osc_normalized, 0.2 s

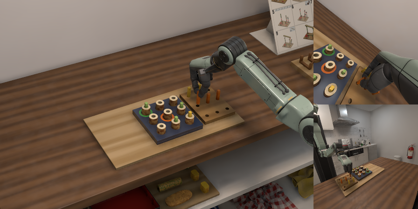R 588 112 93, 0 0 -100, 100 -3 0, 0, tips 20 41 148, 22 66 151, 8 53 85, -13 48 76. Camera -551 975 1174, 66 -41 -63, -50 -87 3

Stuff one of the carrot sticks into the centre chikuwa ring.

[-0.008, 0.144, 0.189, -0.001, 0.001, -0.032, 1.00, 0.000, 0.000, 0.000, 0.000, 0.000, 0.000, 0.000, 0.001, -0.023, 0.000, 0.000, -0.008]
